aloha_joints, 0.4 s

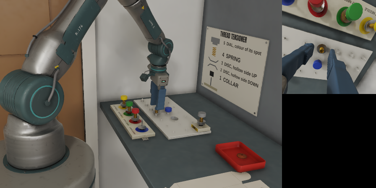R joints 19 37 99 9 41 24, 589 -164 60, 9 8 -99, 76 64 12, 41. Torso joints 124. Base. Camera -549 -507 517, 89 32 -33, 34 -94 2
[0.331, 0.645, 1.728, 0.160, 0.715, 0.415, 0.46, 0.124, 0.000, 0.000, 0.000]

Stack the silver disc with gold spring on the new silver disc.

[0.331, 0.663, 1.732, 0.166, 0.692, 0.408, 0.46, 0.123, 0.000, 0.000, 0.000]
